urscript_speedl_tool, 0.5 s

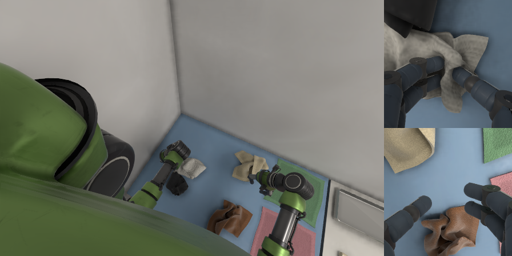R 308 819 163, 0 100 1, 78 0 -63, 36, tips 0 -27 145, 12 26 147, -12 26 147. L -123 937 308, 0 100 1, -99 0 15, 9, tips 0 13 145, 12 -13 146, -12 -12 146. Base. Head 29 60. Camera 1757, 0 86 50, 100 0 0

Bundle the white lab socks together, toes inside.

speedl(in_tool([0.000, 0.000, 0.000, 0.00, 0.00, 0.00]), a=5) # right
rq_move(182) # right
set_thumb([0.000, 0.000, 0.000]) # right
set_index([0.000, 0.000, 0.000]) # right
set_middle([0.000, 0.000, 0.000]) # right
speedl(in_tool([-0.001, -0.005, 0.000, 0.00, 0.00, 0.00]), a=5) # left
rq_move(251) # left
set_thumb([0.000, 0.005, 0.001]) # left
set_index([0.000, 0.013, 0.001]) # left
set_middle([0.000, 0.007, 0.001]) # left
set_base([0.000, 0.000, 0.000])
set_head([0.00, 0.00])
